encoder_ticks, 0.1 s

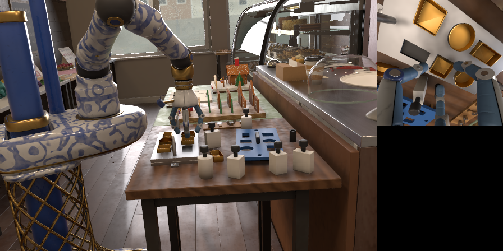R joints -86 -61 -103 140 -79 59 -22, 316 -144 63, 1 1 -100, 48 88 1, 56, tips 0 -34 146, 33 19 147, -32 19 146. Torso joints 551. Base. Camera -184 -1176 411, 42 86 -27, 89 -46 -7
1072,1359,878,3642,1154,2723,1795,56,0,-34,146,33,19,147,-32,19,146,551,0,0,2048

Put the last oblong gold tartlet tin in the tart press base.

1134,1384,957,3606,1244,2768,1673,56,0,-35,146,31,18,147,-31,18,146,551,0,0,2048
